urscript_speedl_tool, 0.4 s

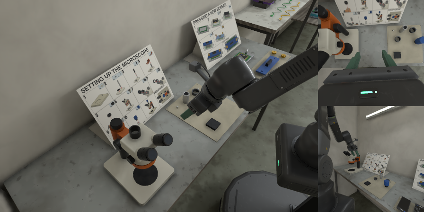R 91 516 484, -36 87 33, 64 -3 77, 66. Base. Camera 1564, -2 72 70, 100 3 0

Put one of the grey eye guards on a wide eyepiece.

speedl(in_tool([0.044, 0.210, 0.156, 0.05, -0.47, -0.09]), a=5)
rq_move(103)
set_base([0.000, 0.000, 0.000])
